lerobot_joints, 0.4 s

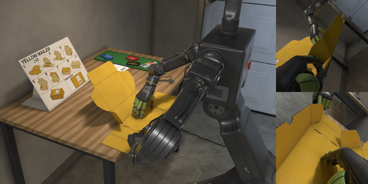R joints 47 39 -76 104 72 -48 -28, 378 -44 815, 1 2 -100, 11 99 3, 96, tips 15 -10 123, 21 106 124, 4 106 125, -13 107 121, -28 103 103. L joints 15 78 -76 111 32 25 -3, 292 227 800, 39 -36 -85, -33 81 -49, 0, tips 33 -78 94, 29 -109 122, 5 -40 64, -10 -37 59, -22 -37 55. Torso joints 463. Base. Camera -175 1158 1655, 39 -78 -48, -89 -45 1
{"right_j1.pos": 47.3, "right_j2.pos": 39.5, "right_j3.pos": -76.3, "right_j4.pos": 104.2, "right_j5.pos": 71.9, "right_j6.pos": -48.2, "right_j7.pos": -28.0, "right_grip.pos": 100, "right_thumb_x.pos": 15.4, "right_thumb_y.pos": -10.4, "right_thumb_z.pos": 122.9, "right_index_x.pos": 21.3, "right_index_y.pos": 105.5, "right_index_z.pos": 124.3, "right_middle_x.pos": 3.8, "right_middle_y.pos": 105.6, "right_middle_z.pos": 124.9, "right_ring_x.pos": -12.5, "right_ring_y.pos": 107.1, "right_ring_z.pos": 121.3, "right_little_x.pos": -27.8, "right_little_y.pos": 103.2, "right_little_z.pos": 102.9, "left_j1.pos": 14.6, "left_j2.pos": 78.2, "left_j3.pos": -75.7, "left_j4.pos": 110.8, "left_j5.pos": 32.2, "left_j6.pos": 24.5, "left_j7.pos": -3.2, "left_grip.pos": 0, "left_thumb_x.pos": 32.6, "left_thumb_y.pos": -78.3, "left_thumb_z.pos": 94.5, "left_index_x.pos": 29.4, "left_index_y.pos": -108.7, "left_index_z.pos": 121.9, "left_middle_x.pos": 5.3, "left_middle_y.pos": -39.9, "left_middle_z.pos": 64.2, "left_ring_x.pos": -9.6, "left_ring_y.pos": -37.4, "left_ring_z.pos": 58.9, "left_little_x.pos": -21.7, "left_little_y.pos": -37.1, "left_little_z.pos": 54.7, "t1.pos": 462.9, "forward.pos": 0.0, "left.pos": 0.0, "turn_left.pos": 0.0}

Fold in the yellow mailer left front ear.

{"right_j1.pos": 47.2, "right_j2.pos": 38.5, "right_j3.pos": -77.5, "right_j4.pos": 102.7, "right_j5.pos": 70.8, "right_j6.pos": -49.8, "right_j7.pos": -27.4, "right_grip.pos": 90, "right_thumb_x.pos": 15.2, "right_thumb_y.pos": -7.4, "right_thumb_z.pos": 123.7, "right_index_x.pos": 21.4, "right_index_y.pos": 106.2, "right_index_z.pos": 124.0, "right_middle_x.pos": 4.8, "right_middle_y.pos": 98.5, "right_middle_z.pos": 127.9, "right_ring_x.pos": -12.5, "right_ring_y.pos": 106.6, "right_ring_z.pos": 121.2, "right_little_x.pos": -28.2, "right_little_y.pos": 104.3, "right_little_z.pos": 102.2, "left_j1.pos": 47.4, "left_j2.pos": 72.8, "left_j3.pos": -96.0, "left_j4.pos": 106.9, "left_j5.pos": -6.7, "left_j6.pos": 23.8, "left_j7.pos": 43.0, "left_grip.pos": 0, "left_thumb_x.pos": 32.5, "left_thumb_y.pos": -78.3, "left_thumb_z.pos": 94.5, "left_index_x.pos": 28.4, "left_index_y.pos": -110.1, "left_index_z.pos": 121.5, "left_middle_x.pos": 5.3, "left_middle_y.pos": -39.9, "left_middle_z.pos": 64.1, "left_ring_x.pos": -9.7, "left_ring_y.pos": -37.3, "left_ring_z.pos": 58.9, "left_little_x.pos": -21.4, "left_little_y.pos": -37.8, "left_little_z.pos": 54.4, "t1.pos": 462.5, "forward.pos": 0.0, "left.pos": -0.2, "turn_left.pos": 0.0}
